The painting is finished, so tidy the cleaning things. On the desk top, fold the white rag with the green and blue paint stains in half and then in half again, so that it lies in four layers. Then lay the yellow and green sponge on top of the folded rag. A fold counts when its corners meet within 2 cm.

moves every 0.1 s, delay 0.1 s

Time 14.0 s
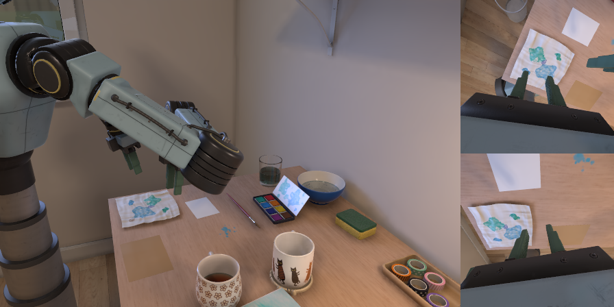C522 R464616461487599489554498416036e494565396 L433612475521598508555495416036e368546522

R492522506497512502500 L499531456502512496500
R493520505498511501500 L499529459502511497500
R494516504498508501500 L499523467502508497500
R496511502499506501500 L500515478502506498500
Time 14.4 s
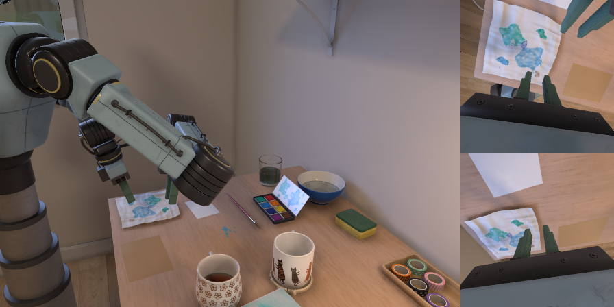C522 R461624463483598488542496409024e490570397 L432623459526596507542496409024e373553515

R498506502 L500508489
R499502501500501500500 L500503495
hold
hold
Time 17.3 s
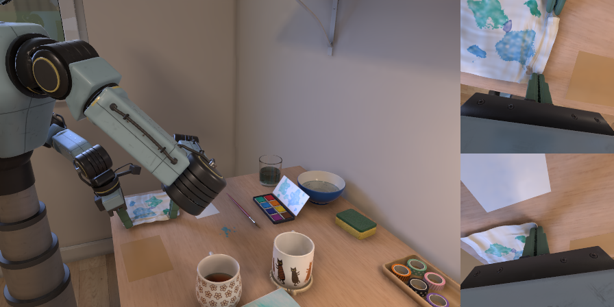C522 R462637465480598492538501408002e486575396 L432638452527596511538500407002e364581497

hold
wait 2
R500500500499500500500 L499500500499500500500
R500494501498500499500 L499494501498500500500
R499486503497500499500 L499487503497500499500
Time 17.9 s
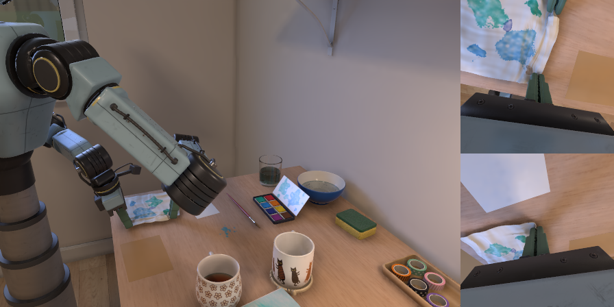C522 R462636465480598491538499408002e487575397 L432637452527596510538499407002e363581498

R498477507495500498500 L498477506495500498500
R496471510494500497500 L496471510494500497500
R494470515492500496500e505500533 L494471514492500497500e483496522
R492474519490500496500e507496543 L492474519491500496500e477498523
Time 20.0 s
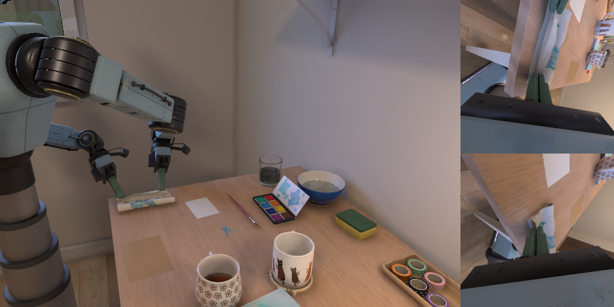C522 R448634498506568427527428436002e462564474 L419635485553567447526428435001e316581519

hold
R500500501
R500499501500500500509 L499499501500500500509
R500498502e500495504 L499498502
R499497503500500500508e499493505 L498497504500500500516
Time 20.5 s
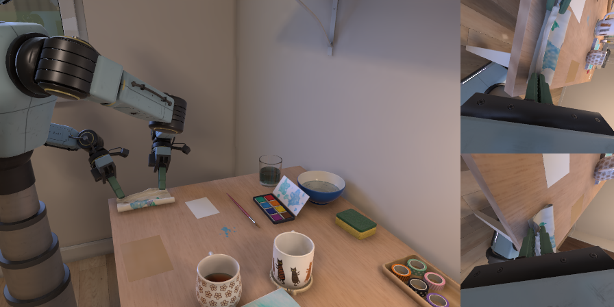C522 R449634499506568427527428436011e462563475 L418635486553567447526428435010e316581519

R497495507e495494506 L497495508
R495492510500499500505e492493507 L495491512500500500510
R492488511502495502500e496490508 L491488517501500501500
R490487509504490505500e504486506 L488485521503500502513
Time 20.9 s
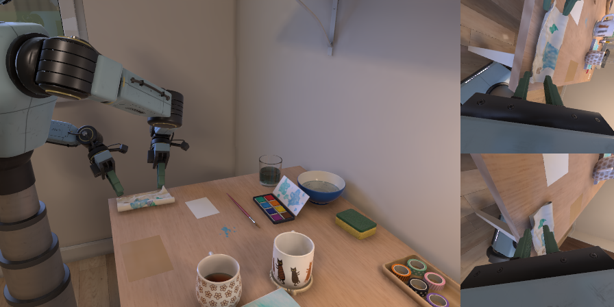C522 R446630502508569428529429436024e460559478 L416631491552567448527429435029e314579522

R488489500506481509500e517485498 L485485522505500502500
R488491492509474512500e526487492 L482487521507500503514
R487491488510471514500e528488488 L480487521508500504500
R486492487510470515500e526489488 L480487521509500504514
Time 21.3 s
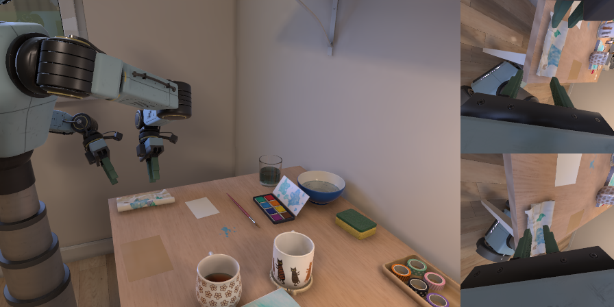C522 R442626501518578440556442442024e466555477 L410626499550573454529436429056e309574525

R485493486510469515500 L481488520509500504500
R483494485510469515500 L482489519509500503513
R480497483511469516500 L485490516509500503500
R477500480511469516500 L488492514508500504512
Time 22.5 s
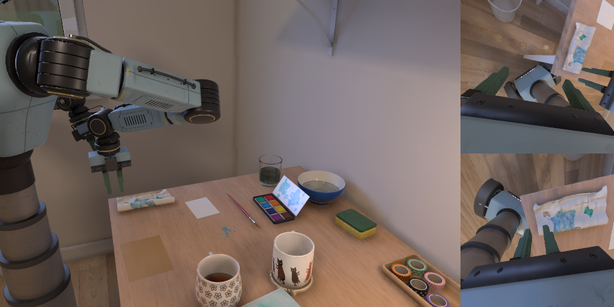C522 R417625479501600500592499538024e486551461 L395615516538591483536469412110e300559533

hold
hold
R506501504500505500500 L500500500
R512501509499510500500
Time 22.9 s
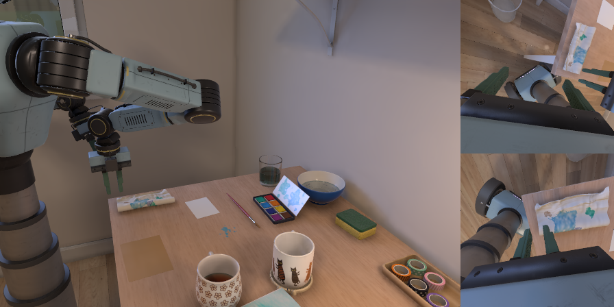C522 R418625480500600500593500536024e487551460 L395615516538591483536469412110e300559533

R521502515497517500500
R529502521496523500500
R533502525496527500500
R535502526496528500500
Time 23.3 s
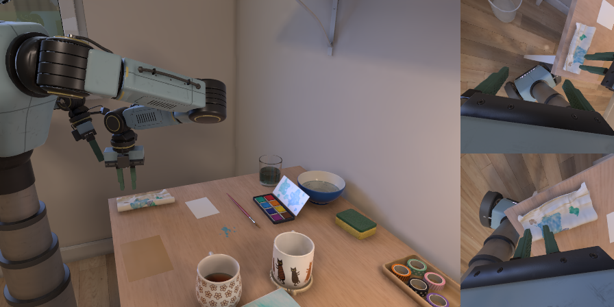C522 R429625489499600495600501505024e491550455 L395615516538591483536469412110e300559533

R535502527495529500500e508493493
R535501527495529500500
R534501526496527500500
R531502523497525500500
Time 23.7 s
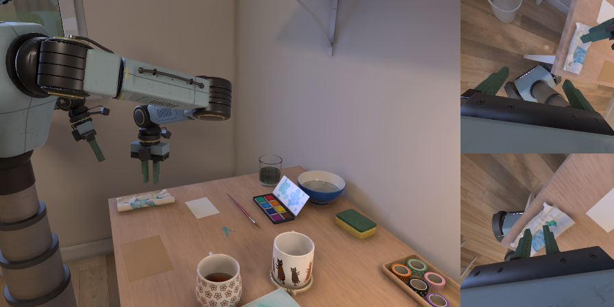C522 R442626499495599489594501467024e493548453 L395615516538591483536468412110e300560533

R523502517497519500500
R515501512498513500500
R507500506
hold
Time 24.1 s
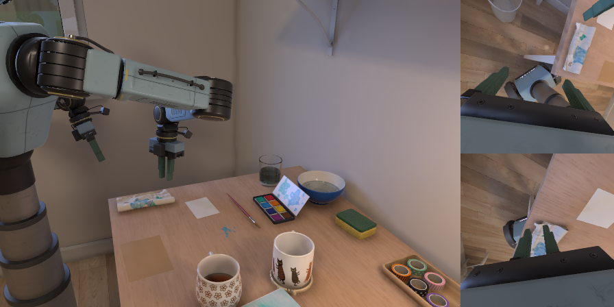C522 R451626506492599487583500444024e493548453 L395615516538591483536469412110e300560533

R500500500500500500500
hold
R500501500
R499505499501500498500
R498510497503500496500
R497516496504500495500
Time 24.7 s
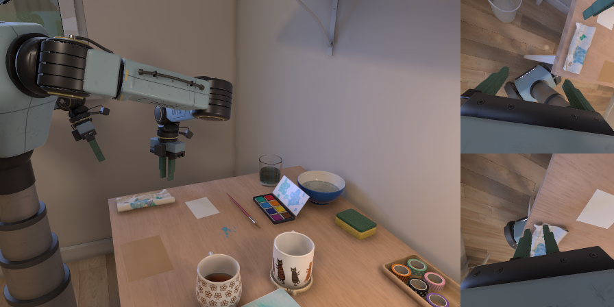C522 R452627505493599488583499444024e493548453 L395615516538591483536469412110e300560533

R498521495504500494500
R498520496503499495500e495506504
R499515498
R500509500
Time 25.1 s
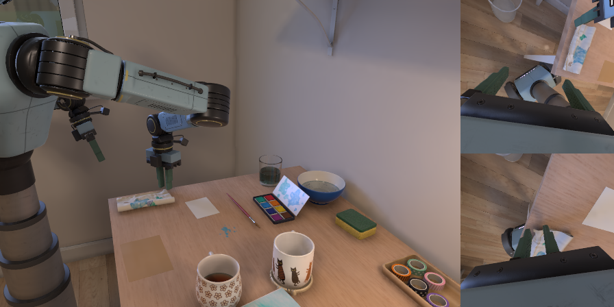C522 R450636504501600493583495444024e491552454 L395615516538591483536469412110e300560533

R500506499500500500492
R501503499
R502501499500500500492
R504501497
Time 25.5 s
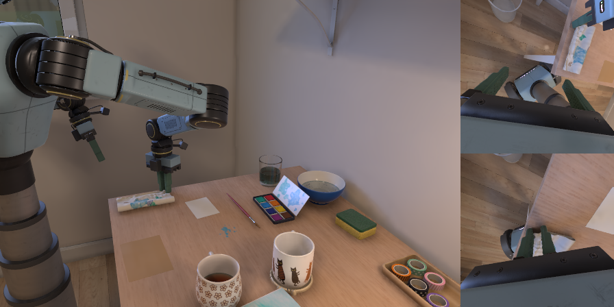C522 R451638503501600493583495444016e491552454 L395615516538591483536469412110e300560533

R504501497500500500495
R505501497
R504501497
R503501498
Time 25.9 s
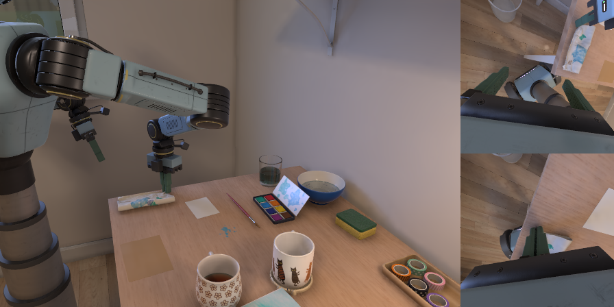C522 R452638503501600493583495444002e492552452 L395615516538591483536469412110e300560533

hold
hold
hold
R500500500500500500510
R500499500500500500509
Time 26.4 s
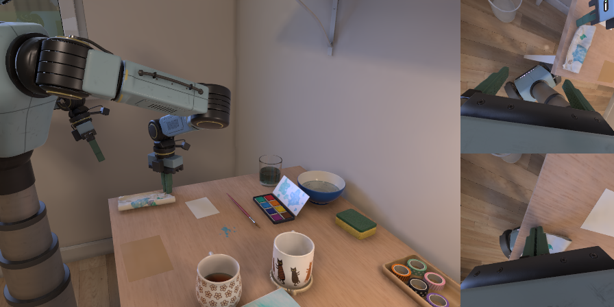C522 R453638502501600493583495444005e492552452 L395615516538591483536469412110e300560533

R499497501500500500505
R499493501
R498488501500500500507
R498481502
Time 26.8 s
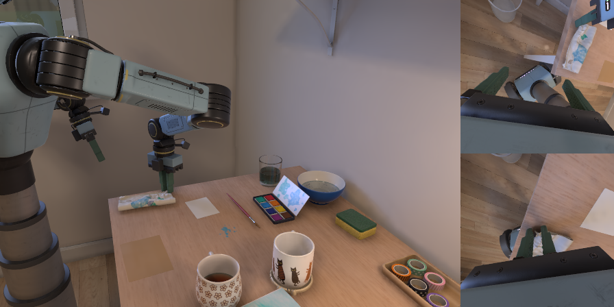C522 R452636502501600493583495444017e492551452 L395615516538591483536469412110e300560533

R498477502
R499479502
R499485501
R499492500
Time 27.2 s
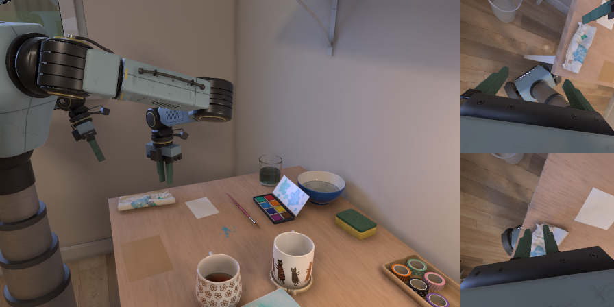C522 R452627503501600493583495444024e494547452 L395615516538591483536469412110e300560533

hold
hold
hold
R493500496500495500500
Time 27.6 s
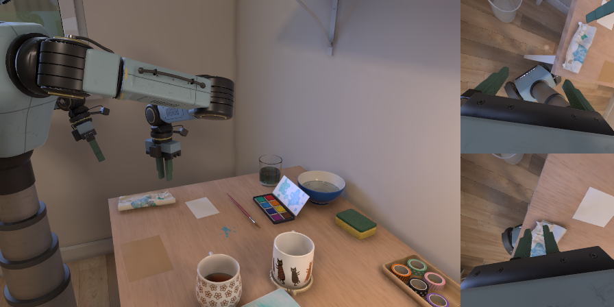C522 R451626503501600493583495444024e494547452 L395615516538591483536469412110e300560533

R483500491501489500500
R470499483501481499500
R461499477501474499500e492501512
R456499474502470500500e490501515
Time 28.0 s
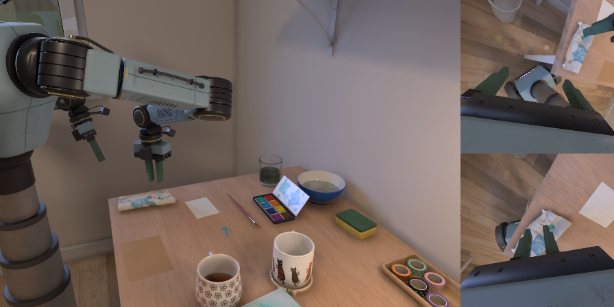C522 R440625496504600495595495468024e492548455 L395615516538591483536469412110e300560533

R455498474502469500500
R455499474501470500500
R457499475501472500500
R467499481501478500500
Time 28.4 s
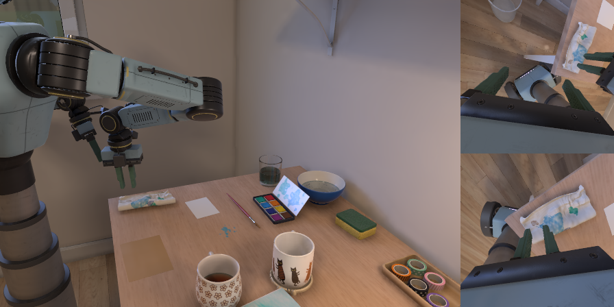C522 R420625485506600500599495513024e485551463 L395615516538591483536469412110e300560533

R478499487501485500500
R489500494500492500500
R497500498500498500500
hold
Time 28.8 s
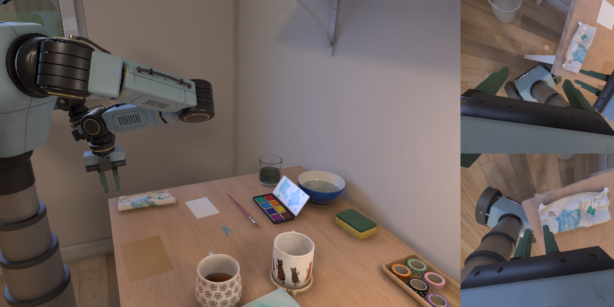C522 R414625482506600502596494527024e481552466 L395615516538591483536469412110e300560533

hold
R502506502500500499500
R505513504
R508521505501500498500
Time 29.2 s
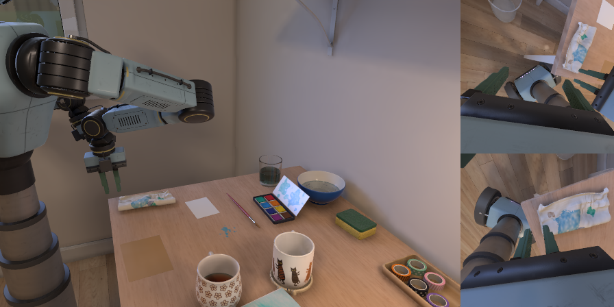C522 R415628483507600502596493527024e481553466 L395615516538591483536469412110e300560533

R510525505501499497500
R507522504e496506500
R503516503
R501510501
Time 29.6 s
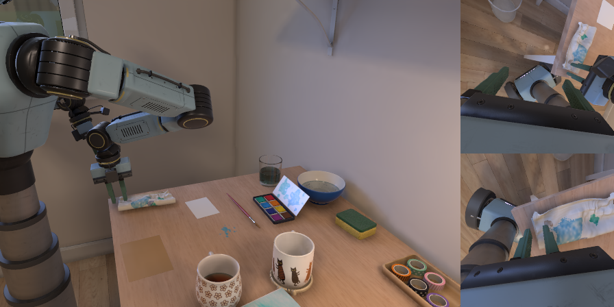C522 R418636484510600502596490527024e480556465 L395615516538591483536469412110e300560533

R500506500
R500503500
hold
hold
R500502500500500500492
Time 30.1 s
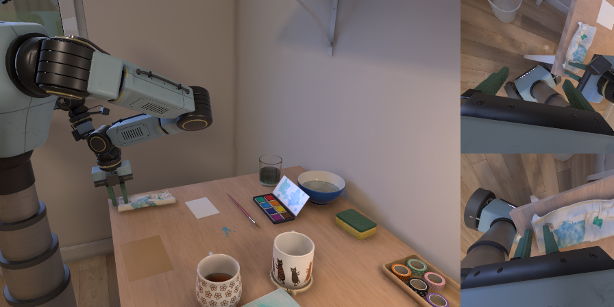C522 R418638484509600503596490527023e480557465 L395615516538591483536469412110e300560533

R500503500500500500486
hold
R502501501500501499495
R501501501500501499495
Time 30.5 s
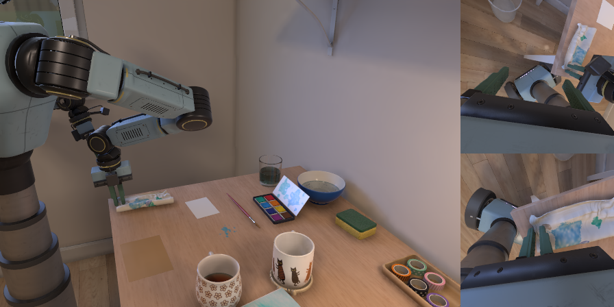C522 R418638484509600503596491527004e480557465 L395615516538591483536469412110e300560533

R501501500
hold
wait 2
R500500500
R502494500499500502500
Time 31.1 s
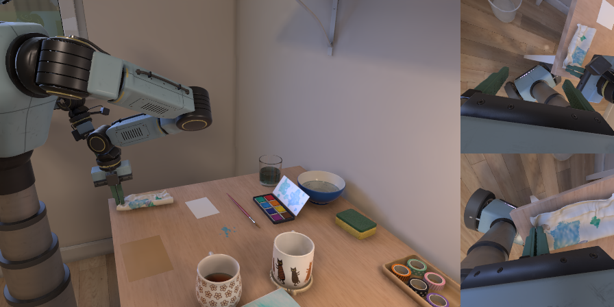C522 R418638484510599503596490527002e480557465 L395615516538591483536469412110e300560533

R503485501499500504500
R507475502498501507500
R510470502497501509500
R515470504497501511500
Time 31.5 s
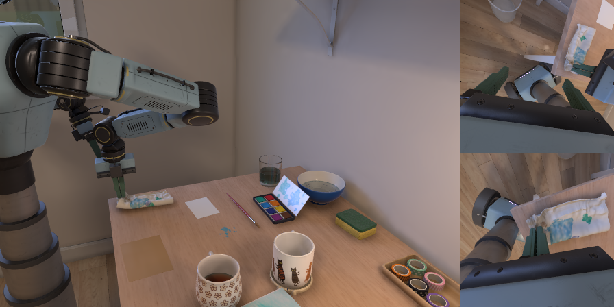C522 R420630485502600500596498526002e484553462 L395615516538591483536468412110e300560533

R519473505496501512500
R524478505495502514500
R527483506495502516500
R529490507495503518500
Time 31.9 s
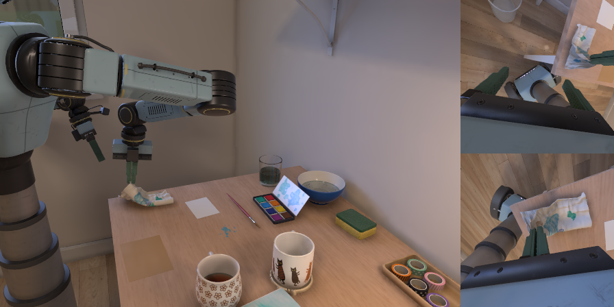C522 R429619487482598495595518524002e496544451 L395615516538591483536468412110e300560533

R530497507495503519500
R529505506495502519500
R527511506496502519500
R524517505496502520500
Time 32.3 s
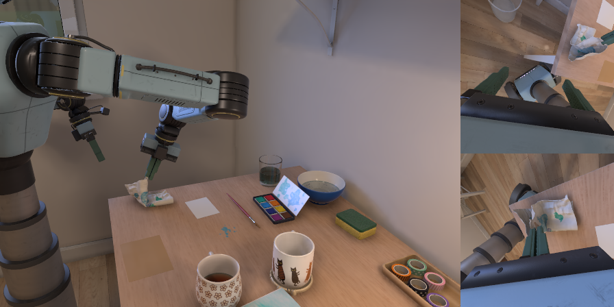C522 R443619490452587490585549517002e502543436 L395615516538591483536469412110e300560533

R522521504496502520500
R518525504496501517500
R515528504498501513500
R511524503499501508500
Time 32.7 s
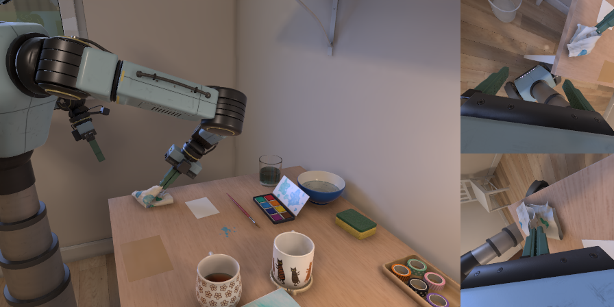C522 R451628492433573487572569513002e500550435 L395615516538591483536469412110e300560533

R508518501e494509507
R504510501
hold
hold
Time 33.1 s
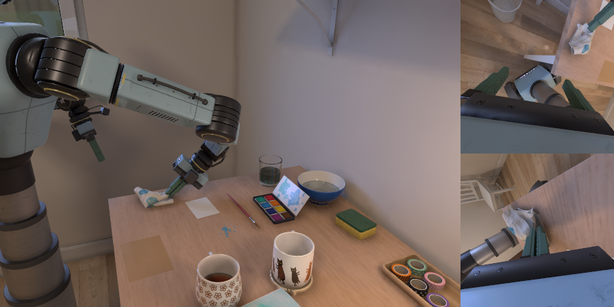C522 R454634493429569487568572512002e497556438 L395615516538591483536469412110e300560533

R499500499
hold
L500500500500500500496
L504501499500496501500
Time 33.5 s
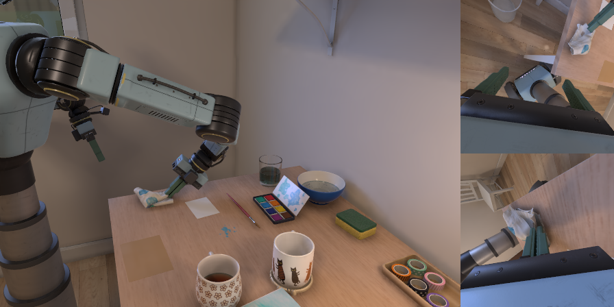C522 R454634493429570487569572512002e497556438 L395615516538591483536469412110e300560533

L509503497501491502486
L515505495502483503500
L521506493503477505474
L524507492503473506500
